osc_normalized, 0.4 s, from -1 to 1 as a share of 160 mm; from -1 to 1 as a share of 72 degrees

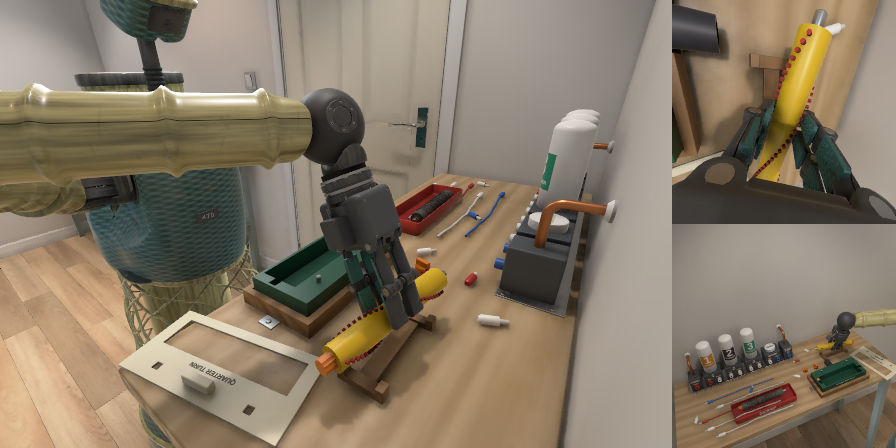R 791 -21 73, 41 3 -91, 91 -7 41, 36. Camera 984 -297 335, -66 63 -41, 70 71 -3

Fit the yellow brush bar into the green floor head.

[-0.039, 0.011, 0.156, 0.044, 0.059, -0.218, 0.54]
